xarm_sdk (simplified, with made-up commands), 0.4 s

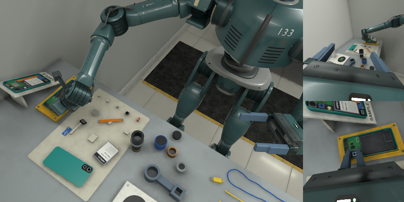R 536 -502 38, -1 -62 -78, -100 1 0, 16. L 402 102 277, 49 -87 -7, -83 -44 -36, 110. Base. Camera 808 -13 773, -54 -24 -81, -53 84 11
right.set_servo_cartesian([535.7, -502.3, 37.7, -179.9, -38.4, -90.7])
right.set_gripper_position(120)
left.set_servo_cartesian([402.4, 102.5, 276.7, -101.1, -68.6, -140.3])
left.set_gripper_position(850)
base.move(0.0, 0.0, 0.0)

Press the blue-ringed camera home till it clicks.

right.set_servo_cartesian([535.7, -503.3, 41.0, -179.9, -38.4, -90.7])
base.move(-0.1, -0.2, 0.0)
